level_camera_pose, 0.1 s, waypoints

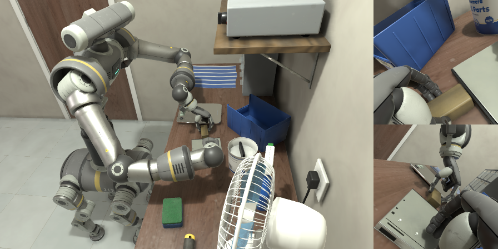R 23 731 746, 0 93 36, -1 -36 93, 30, tips 13 -1 105, 17 41 103, 4 42 103, -8 34 56, -18 33 49. L 21 737 902, 0 97 -26, -100 0 -1, 27, tips 13 -20 104, 20 -60 105, 6 -59 105, -8 -36 47, -18 -35 43. Camera 763, -5 61 79, 100 8 0
R506683436500593536499464593030t500500500i500500500m500500500r500500500l500500500 L505684476500597474400500499027t500500500i500500500m500500500r500500500l500500500

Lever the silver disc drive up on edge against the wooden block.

R506684436500593536500464593031r500500499 L505685475500597474400500499011t502480494i499508498m500510496r500501500l501501500
